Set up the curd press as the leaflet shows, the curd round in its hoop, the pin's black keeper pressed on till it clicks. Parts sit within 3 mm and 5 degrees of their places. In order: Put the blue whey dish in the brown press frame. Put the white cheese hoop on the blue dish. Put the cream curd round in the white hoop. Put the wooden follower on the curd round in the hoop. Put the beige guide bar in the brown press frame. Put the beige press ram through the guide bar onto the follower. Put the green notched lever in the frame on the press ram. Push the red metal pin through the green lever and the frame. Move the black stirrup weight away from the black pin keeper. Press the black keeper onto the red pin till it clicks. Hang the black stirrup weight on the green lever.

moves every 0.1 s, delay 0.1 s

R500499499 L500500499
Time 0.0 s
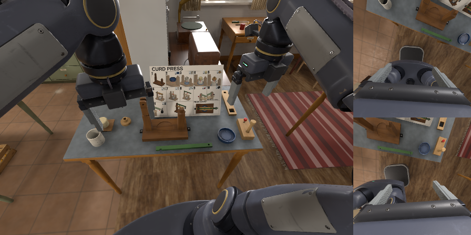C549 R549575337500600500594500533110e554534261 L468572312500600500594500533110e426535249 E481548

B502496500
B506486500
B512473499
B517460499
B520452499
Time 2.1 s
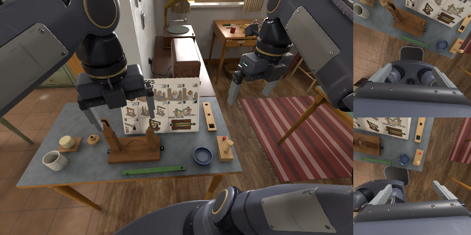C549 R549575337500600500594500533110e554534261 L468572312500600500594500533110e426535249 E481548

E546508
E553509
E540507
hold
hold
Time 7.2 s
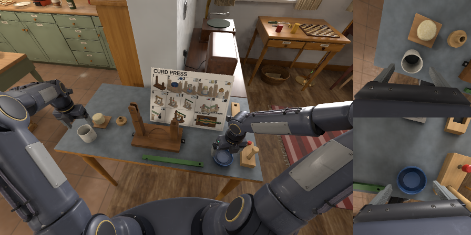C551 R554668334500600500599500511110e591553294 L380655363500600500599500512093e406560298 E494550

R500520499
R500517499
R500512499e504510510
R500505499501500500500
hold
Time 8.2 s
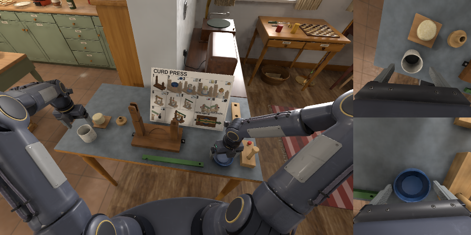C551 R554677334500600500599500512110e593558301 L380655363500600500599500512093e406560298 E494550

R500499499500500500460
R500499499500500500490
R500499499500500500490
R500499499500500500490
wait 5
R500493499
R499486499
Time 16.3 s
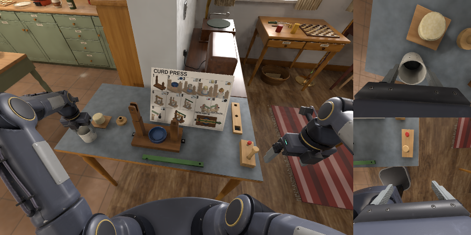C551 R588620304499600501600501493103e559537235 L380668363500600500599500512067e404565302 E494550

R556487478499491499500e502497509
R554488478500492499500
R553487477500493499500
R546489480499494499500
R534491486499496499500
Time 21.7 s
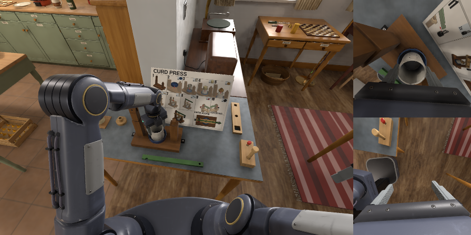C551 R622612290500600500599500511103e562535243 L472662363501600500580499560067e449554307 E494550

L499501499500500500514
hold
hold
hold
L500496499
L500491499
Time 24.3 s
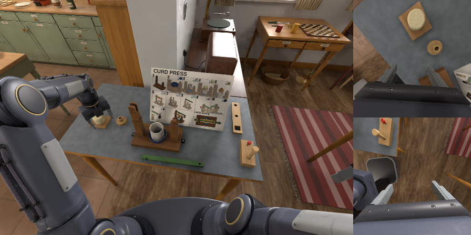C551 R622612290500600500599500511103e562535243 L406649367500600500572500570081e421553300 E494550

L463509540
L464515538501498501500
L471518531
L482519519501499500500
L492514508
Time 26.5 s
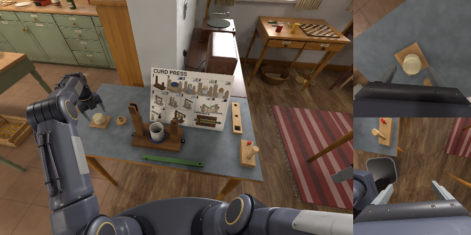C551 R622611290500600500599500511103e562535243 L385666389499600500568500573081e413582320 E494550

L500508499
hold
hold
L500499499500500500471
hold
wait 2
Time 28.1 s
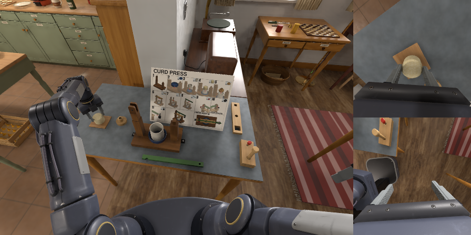C551 R622611290500600500599500511103e562535243 L385669389500600500568501573055e413584320 E494550

L504474495
L509465489
L519467478
L530475468
L535483462500499500500
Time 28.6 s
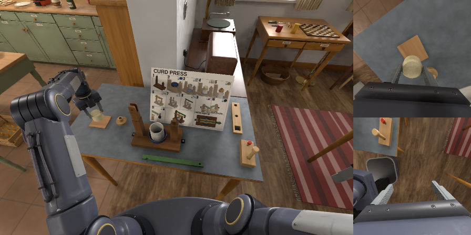C551 R622611290500600500599500511103e562535243 L391655383499600500568500573055e415572315 E494550

L537488459
L537493459500498500500
L537495460
L538495460499499500500
L538495461499498500500
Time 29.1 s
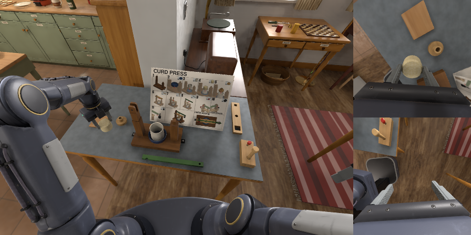C551 R622612290500600500599500511103e562535243 L411651363499600501566500575055e423551298 E494550

L541493463
L542492466500499499500
L543491469500499499500
L545489473
L547486478499499500500
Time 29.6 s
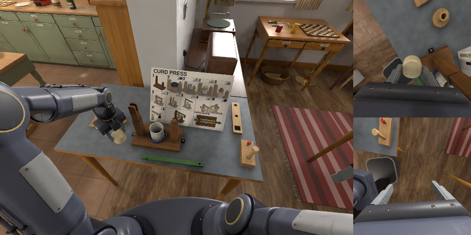C551 R622612290500600500599500511103e562535243 L433647345500600501564500576055e429541284 E494550

L550485484499498500500
L551485493
L550486503500499499500
L546492517500499499500
L540500530500499500500
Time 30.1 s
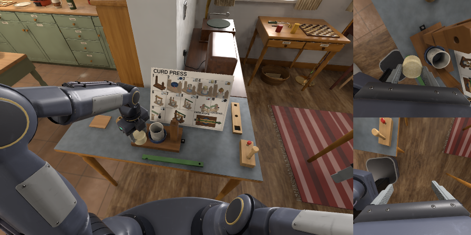C551 R622612290500600500599500511103e562535243 L460640342500600500562500578055e437537280 E494550

L530508539500499500500
L520512542
L511512535
L505508523
L501504511
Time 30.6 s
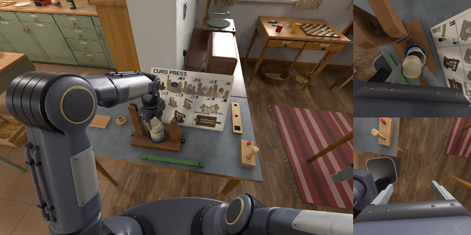C551 R622612290500600500599500511103e562535243 L472645360499600499562501579055e449546296 E494550

hold
L499499500
hold
hold
L498501499
L498503499
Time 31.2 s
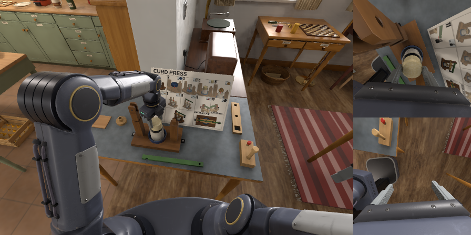C551 R622612290500600500599500511103e562535243 L472645363500600500562500579055e450547299 E494550

L498510499
L499517499
L499519499
L499516499
L499510499
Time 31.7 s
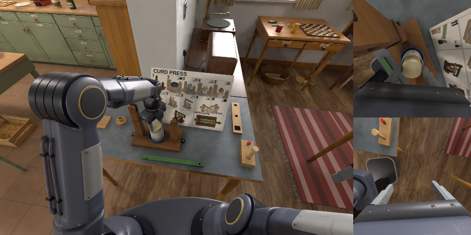C551 R622612290500600500599500511103e562535243 L472653363499600500562500579055e451549301 E494550

L499505498
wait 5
L499499499
hold
hold
L499500499501499500513
hold
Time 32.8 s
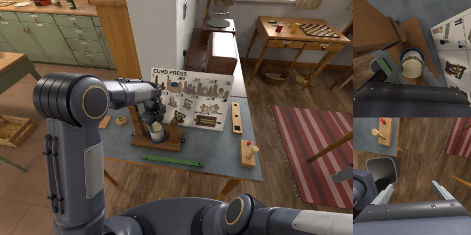C551 R622612290500600500599500511103e562535243 L472655363500600500562500579055e451550303 E494550

L499499499500500500500
hold
hold
hold
L499496499
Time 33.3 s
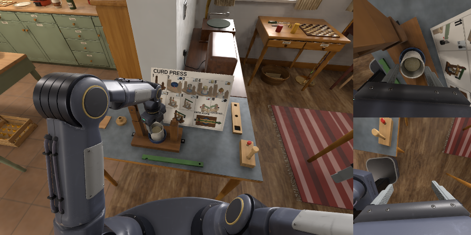C551 R622612290500600500599500511103e562535243 L472655363499600500561500579068e451550303 E494550

L499491499
L498484494500500499484
L497478485500501499500
L492475472500503500500
L485478460500504500500
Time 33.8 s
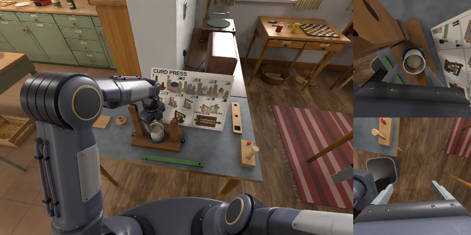C551 R622612290500600500599500511103e562535243 L471649360500600500562500579068e449547298 E494550

L474484454500506500500
L463491457500507500500
L453499470499507500500
L446506486499507500500
L445512503499508501500
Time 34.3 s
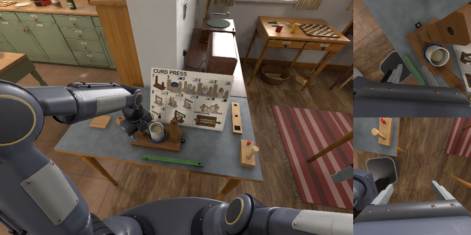C551 R622612290500600500599500511103e562535243 L457643341500600501569499572052e436538281 E494550

L449514516500508501500
L453513527500508500500
L459511537500508500500
L466509546500508500500
L474508551500508501500
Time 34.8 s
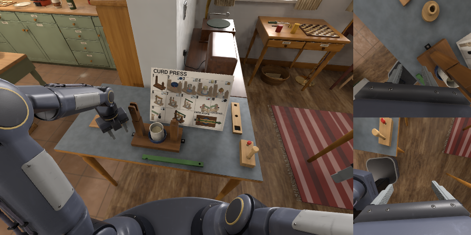C551 R622612290500600500599500511103e562535243 L431649351500600500579500561052e428543288 E494550

L479507553500508501500
L483508554501507500500
L484512552501506500500
L485519549501506500500
L489523539501505500500
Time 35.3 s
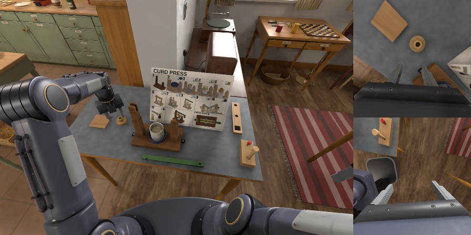C551 R622612290500600500599500511103e562535243 L420654378500600500587500550052e426559309 E494550

L493523523501503500500
L498516509
L500507502
hold
hold
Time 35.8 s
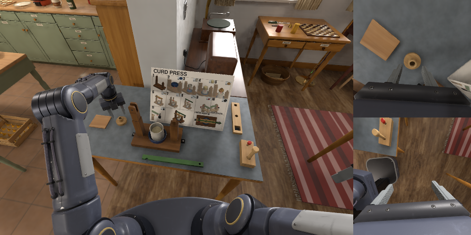C551 R622612290500600500599500511103e562535243 L416664389500600500589500545052e425572318 E494550

L500504499
L500509499500501500500
L500516499
L500519499
L500517499
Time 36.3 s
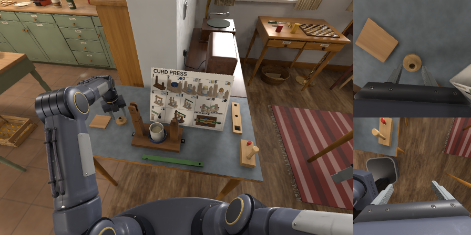C551 R622612290500600500599500511103e562535243 L416669390500600500590500545052e425574320 E494550

L500511499
L500505499
hold
hold
L500499499500500500460
L500499499500500500460
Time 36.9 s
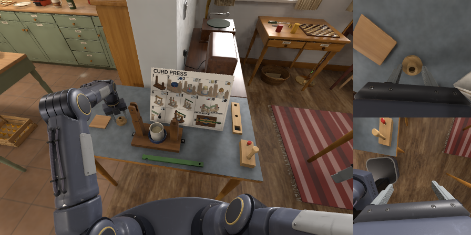C551 R622612290500600500599500511103e562535243 L416673389500600500589500545052e425576321 E494550

L500499500500500500460
L500499499500500500460
L500500499500500500473
hold
hold
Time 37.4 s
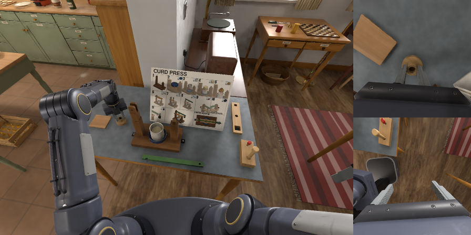C551 R622612290500600500599500511103e562535243 L416673389500600500589500545027e425576321 E494550

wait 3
L499494499
L500486498
L502471494
L504462486500499500500
L507464470500498500500
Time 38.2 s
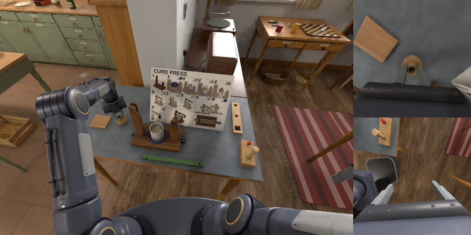C551 R622612290500600500599500511103e562535243 L417667388500600500590500545027e425573319 E494550

L512470456500498500500
L515478448500498500500
L516485447499497500500
L517489447499497500500
L521489447499497500500
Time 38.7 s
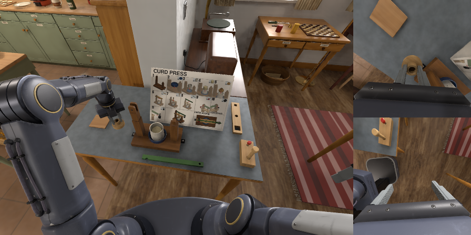C551 R622612290500600500599500511103e562535243 L423653367500600501588500548027e426552301 E494550

L526488450499497500500
L533486454500497500500
L540485464500497500500
L545484474499497500500
L551484486499497499500
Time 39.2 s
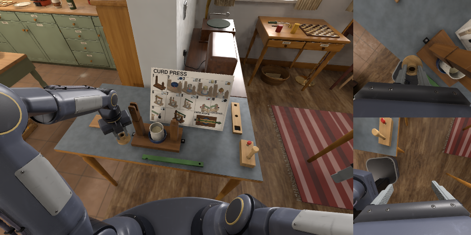C551 R622612290500600500599500511103e562535243 L439647344499600501585500553027e429540282 E494550

L552486498500497499500
L551493514500497500500
L544501528500497500500
L535509540500497499500
L523513544
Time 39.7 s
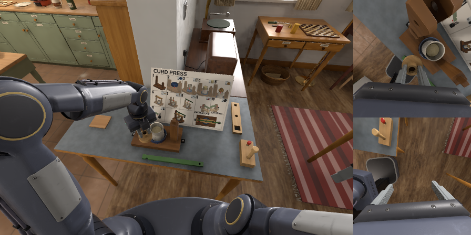C551 R622612290500600500599500511103e562535243 L465642346499600500582501558027e440540286 E494550

L513512537
L506509526501499500500
L501504513
hold
hold
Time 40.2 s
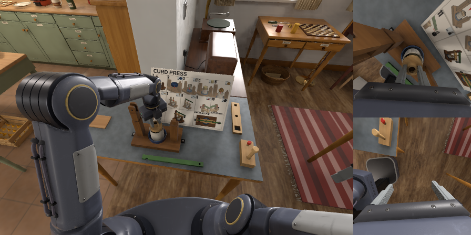C551 R622612290500600500599500511103e562535243 L472647362500600500580500560027e448548300 E494550

hold
L499501500
L499503501
L499506500
L499509500
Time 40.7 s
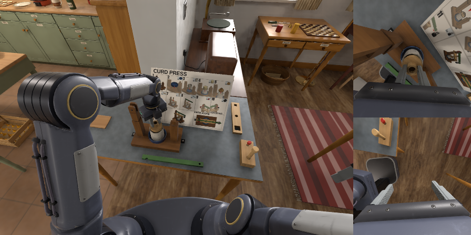C551 R622612290500600500599500511103e562535243 L472648363500600500580500560027e448548300 E494550

L499512499
L499513499
L499509499
L499506498
hold
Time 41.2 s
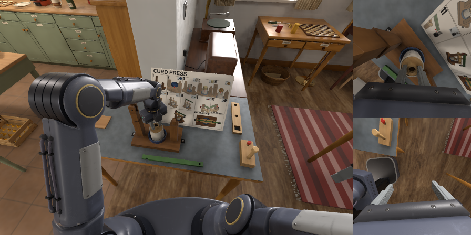C551 R622612290500600500599500511103e562535243 L472654363500600500580500560027e449550303 E494550

hold
hold
L499500500500500500514
hold
L499500499
hold
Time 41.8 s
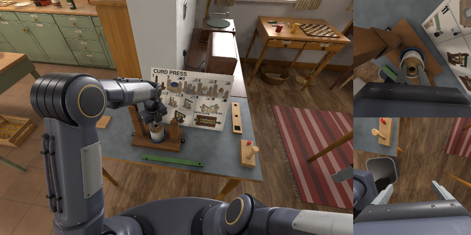C551 R622612290500600500599500511103e562535243 L472655363500600500580500560027e449551303 E494550

hold
hold
L499496499
L499491499
L500484494500500499500
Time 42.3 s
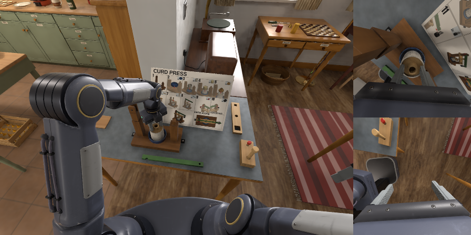C551 R622612290500600500599500511103e562535243 L472654363500600500580500560041e449551303 E494550

L500478486499499498500
L503477473498498496500
L511480459497496493500
L524484454496495491500
L538488460495494491500
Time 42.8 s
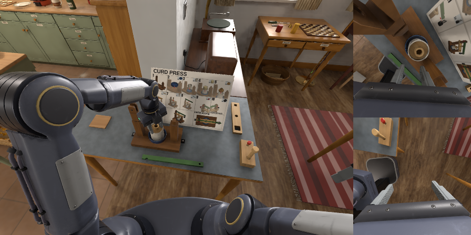C551 R622612290500600500599500511103e562535243 L475644350507600497577496563041e445544293 E494550

L549492471494494490500
L555496481493493489500
L558498489493493489500
L559499494492493488500
L560500498492493487500
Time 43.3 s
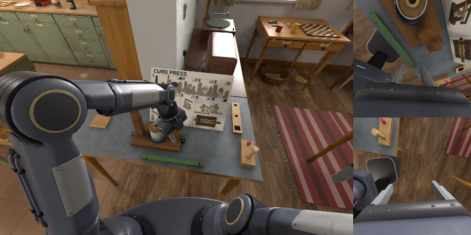C551 R622612290500600500599500511103e562535243 L503641339526596489568490573041e448542291 E494550

L558501501492493488500
L559502503491493488500
L559503505491493487500
L558503506491493487500
L557503507491493488500
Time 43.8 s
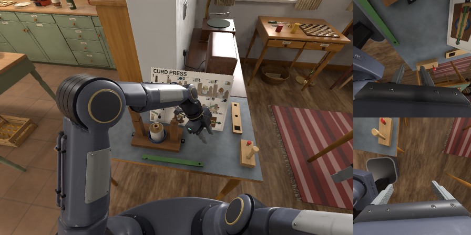C551 R622612290500600500599500511103e562535243 L534642341548585479556489582041e458552303 E494550

L558504507490493488500
L557505506491494489500
L557506506491495490500
L556508506492495490500
L555512507492495491500
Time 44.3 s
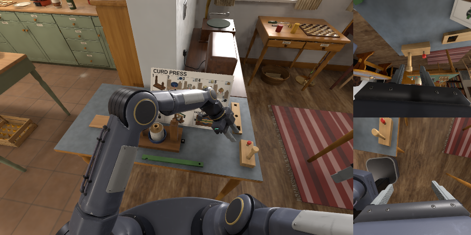C551 R622612290500600500599500511103e562535243 L565645344565570471546495589041e472568314 E494550

L553516507492496491500
L543518505494497493500
L527518504496497495500
L513513502
L504506501
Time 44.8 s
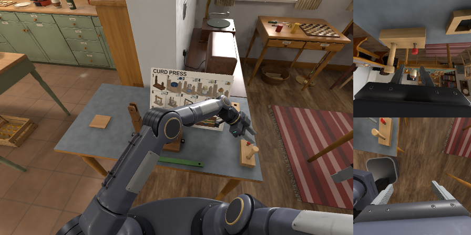C551 R622612290500600500599500511103e561535243 L587654347575558467540501592041e486590319 E494550

L500501500
hold
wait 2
L499503499
L499509499500500499500
L499516499
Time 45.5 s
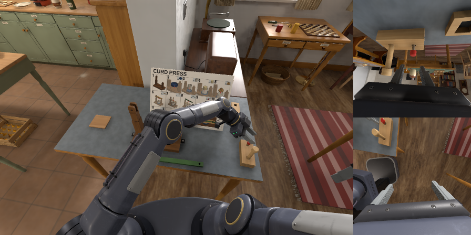C551 R622612290500600500599500511103e561535243 L587655347575558468540500592041e487593319 E494550

L499519499
L499516499
L499510499
L499504499
hold
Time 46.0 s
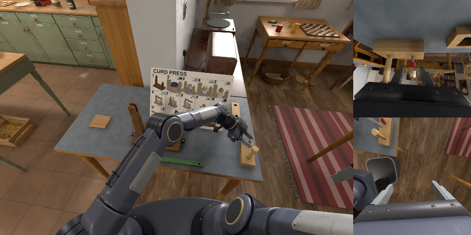C551 R622612290500600500599500511103e561535243 L587663347575557468540500592041e488598320 E494550

hold
L499499498500500500460
hold
hold
hold
hold
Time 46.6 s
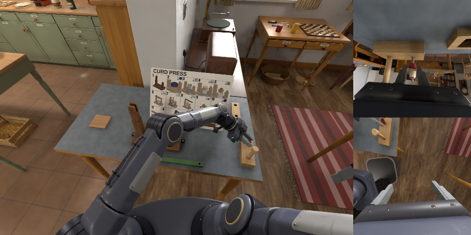C551 R622612290500600500599500511103e561535243 L587664347575557467540500592019e488598320 E494550

hold
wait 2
R496495507500500500469 L499494499
R492492517 L499488499
R486498531500501500500 L499479499
R482509541500503500500 L497472499
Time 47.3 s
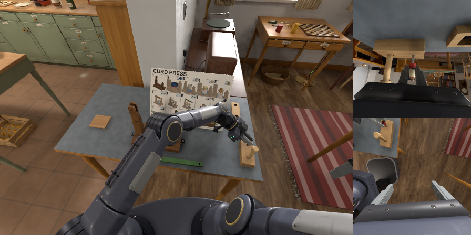C551 R620610293500600500599500511096e562535243 L587662347576557468540500592016e487597320 E494550

R480517547501503500500 L485467496503500499500
R479521549501503500500 L470467493507501498500
R479523547501504500500 L456475490509501498500
R479525548500504500500 L448484487511502498500
R480526547500504500500 L445492486511502498500
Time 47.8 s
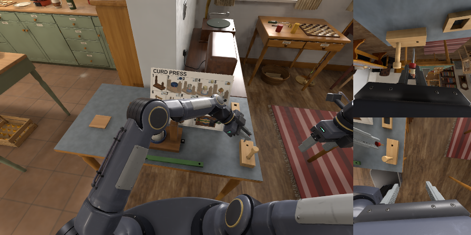C551 R611619317500600500600500506072e570535255 L577647345577558472540491591016e475578319 E494550

R481527546501504500500 L445496487512502498500e447474497
R481527546501504500500 L445499487513502499500e447479495
R481528547501504500500 L443500487513503499500e447482492
R482527546501505499500 L445500488513503499500
R482527546501505499500 L445500490514503499500
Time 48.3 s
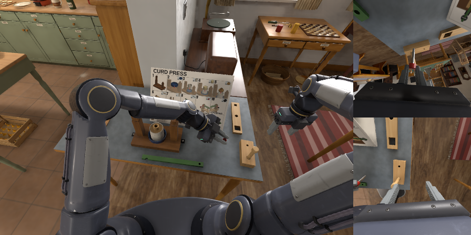C551 R601634342500600499600500498072e578539276 L548645338578561483542470586016e447564316 E494550

R482527546501504500500 L445499491515503499500
R483528546501504500500 L444497493515503499500
R484528546501504500500 L444496494515503500500
R485528546501504500500 L444495496516503500500
R487528546501503500500 L445495497516503501500
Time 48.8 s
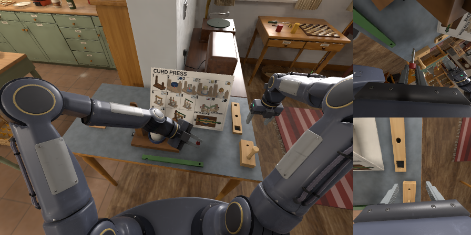C551 R591649367500600499599500490072e580550301 L519644334578563497545447572016e421558305 E494550

R489528546501503500500 L445494498516502501500
R491529548501503500500 L443493499516503501500
R494528546501503499500 L442492501516503502500
R497522535501502499500 L444491502516503502500
R500514523 L446490503516503503500
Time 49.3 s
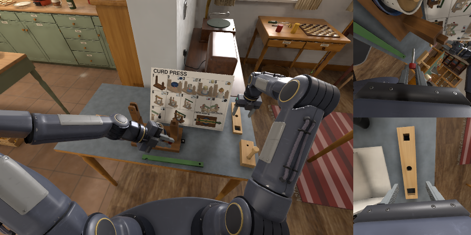C551 R586664392500600499599500484072e576568323 L489641333576563512550430551016e401553284 E494550

R502506511 L445490504516503503500
L445489504515503503500
L445488505515502503500
L445488507515502504500e497495471
L444488508514502504500
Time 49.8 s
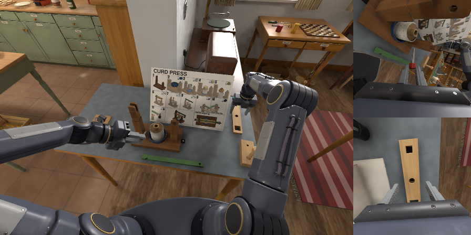C551 R586669398500600500599500483072e575575329 L460636335574562526556422527016e396549263 E494550

L444488509513502504500
L445488510513502505500
L445488511513502505500
L447489512512502505500
L447489516511501504500
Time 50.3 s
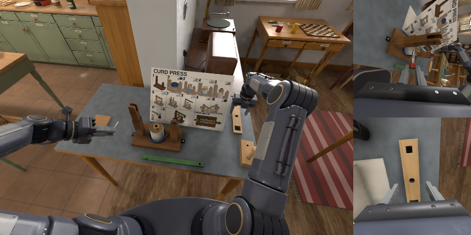C551 R586669398500600500599500483072e575575329 L431630340570561539564423506016e395548254 E494550

L450489521510501504500
L454490524509501504500
L467493521506501503500
L479495515504500502500
L490497508
